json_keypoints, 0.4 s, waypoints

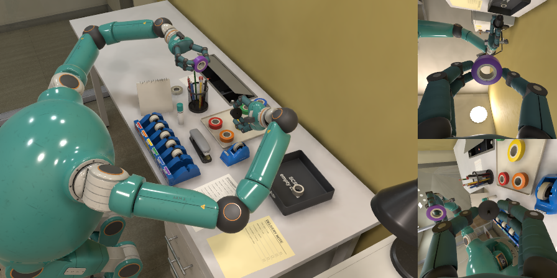R 582 -97 187, -9 88 -47, -4 -48 -88, 32, tips 0 -24 145, 12 25 146, -12 25 146. L 528 80 297, 12 -99 -12, 99 12 -3, 46, tips 0 32 145, 12 -31 147, -12 -31 147. Base. Camera 35 -934 985, 34 65 -68, 88 -47 0
{"right": {"points": [592.0, -201.8, 243.4, 582.4, -84.3, 209.2, 580.6, -109.0, 163.9], "thumb": [0.0, -23.7, 144.9], "index": [11.5, 24.9, 146.4], "middle": [-11.5, 25.1, 146.3]}, "left": {"points": [514.3, 198.1, 310.7, 561.4, 83.8, 295.8, 495.6, 75.7, 297.4], "thumb": [0.0, 32.2, 145.2], "index": [11.5, -31.4, 146.8], "middle": [-11.5, -31.0, 146.8]}, "base": [0.0, 0.0, 0.000]}

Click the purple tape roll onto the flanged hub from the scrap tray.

{"right": {"points": [565.4, -169.8, 262.8, 553.4, -49.8, 276.9, 552.1, -51.3, 239.9], "thumb": [0.0, -16.1, 143.2], "index": [11.5, 19.2, 145.3], "middle": [-11.5, 19.4, 145.2]}, "left": {"points": [514.3, 198.0, 310.8, 553.9, 82.9, 296.0, 503.1, 76.6, 297.3], "thumb": [0.0, 16.1, 141.3], "index": [11.5, -18.6, 143.9], "middle": [-11.5, -17.1, 143.8]}}
